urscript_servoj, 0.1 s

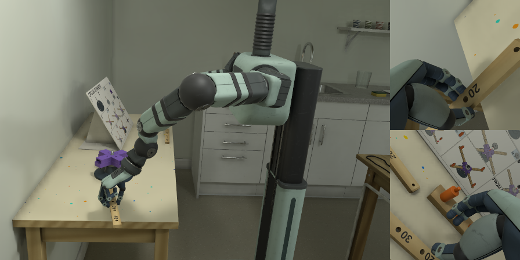R joints 123 112 45 98 40 4 -106, 360 -535 75, 1 1 -100, 100 -2 1, 37, tips 12 15 104, 20 64 105, 5 64 105, -9 34 55. L joints 99 40 48 101 42 36 -19, 533 254 62, 0 1 -100, -96 -28 0, 17, tips 12 -23 104, 20 -52 105, 5 -53 105, -8 -36 47. Torso joints 794. Base. Camera 412 1214 620, -11 -94 -31, -99 10 7
servoj([2.1411, 1.9559, 0.7864, 1.7092, 0.7021, 0.0735, -1.8457]) # right
rq_move(139) # right
set_thumb([0.012, 0.015, 0.104]) # right
set_index([0.020, 0.064, 0.105]) # right
set_middle([0.005, 0.064, 0.105]) # right
set_ring([-0.009, 0.034, 0.055]) # right
servoj([1.7193, 0.6975, 0.8382, 1.7625, 0.7386, 0.6272, -0.3274]) # left
rq_move(202) # left
set_thumb([0.012, -0.023, 0.104]) # left
set_index([0.020, -0.052, 0.105]) # left
set_middle([0.005, -0.053, 0.105]) # left
set_ring([-0.008, -0.036, 0.047]) # left
set_torso([0.794])
set_base([0.000, 0.000, 0.0000])

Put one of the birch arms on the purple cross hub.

servoj([2.1467, 1.9438, 0.7138, 1.6315, 0.6325, 0.0232, -1.8885]) # right
set_thumb([0.012, 0.014, 0.104]) # right
servoj([1.7191, 0.6978, 0.8379, 1.7617, 0.7378, 0.6268, -0.3284]) # left
rq_move(249) # left
set_thumb([0.015, -0.044, 0.097]) # left
set_index([0.018, -0.041, 0.101]) # left
set_middle([0.004, -0.044, 0.101]) # left
set_ring([-0.008, -0.035, 0.048]) # left
set_base([0.000, 0.000, -0.0001])
